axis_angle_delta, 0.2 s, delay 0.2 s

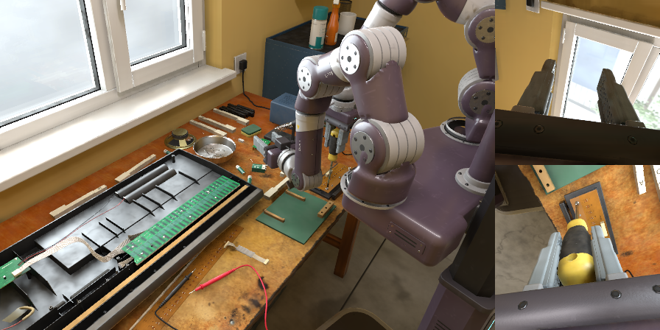R 341 -39 943, 0 0 -100, 100 4 0, 33. L 491 96 933, 98 -21 -6, 21 98 0, 50. Base. Camera -272 793 1553, 63 -52 -57, -62 -79 4

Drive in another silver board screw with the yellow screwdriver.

right position: -0.1 0.0 0.0; rotation: 0.01 0.00 1.00 52.7; gripper: 0.0
left position: 0.0 0.0 0.0
base: 0.0 0.0 0.0
